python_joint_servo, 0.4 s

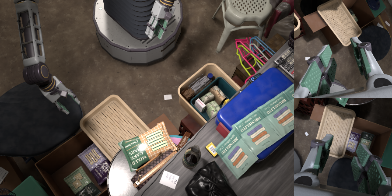R joints -9 67 6 56 94 -62 -39, 437 -793 836, 37 14 -92, -3 -99 -16, 50. L joints 25 -7 -60 78 29 -61 38, 442 -294 832, 13 -58 -80, -37 -78 50, 41. Torso joints 435. Camera 1066 -937 2283, -27 25 -93, 70 72 -1
right.servo_j([-0.152, 1.164, 0.097, 0.981, 1.638, -1.086, -0.678])
right.gripper.move(0.050)
left.servo_j([0.434, -0.121, -1.039, 1.364, 0.511, -1.072, 0.669])
left.gripper.move(0.041)
torso.move(0.435)

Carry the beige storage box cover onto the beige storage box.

right.servo_j([-0.131, 1.150, 0.085, 0.969, 1.630, -1.069, -0.684])
left.servo_j([0.437, -0.130, -1.039, 1.333, 0.531, -1.037, 0.641])
